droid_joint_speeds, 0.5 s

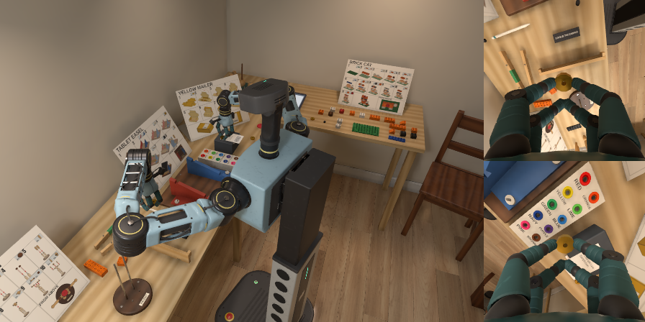R joints 98 57 -110 79 97 -77 39, 532 -376 154, 0 -1 -100, 95 -32 0, 19, tips 18 -16 129, 19 19 131, -19 5 130, -19 -4 130. L joints 113 71 -104 123 100 -93 49, 392 265 261, 0 0 -100, -100 4 0, 19, tips 19 17 130, 19 -19 130, -19 -5 130, -19 5 130. Torso joints 716. Base. Camera -396 801 1212, 44 -63 -64, -81 -58 1

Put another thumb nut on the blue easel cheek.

[-0.23, -0.61, 0.04, -0.29, -0.01, 0.15, -0.56, 0.96, 0.000, 0.000, 0.000, 0.000, 0.000, 0.000, 0.000, 0.000, 0.000, 0.000, 0.000, 0.000, 0.00, 0.00, 0.00, 0.00, 0.00, 0.00, 0.00, 0.96, 0.000, 0.000, 0.000, 0.000, 0.000, 0.000, 0.000, 0.000, 0.000, 0.000, 0.000, 0.000, 0.000, 0.000, 0.000, 0.000]
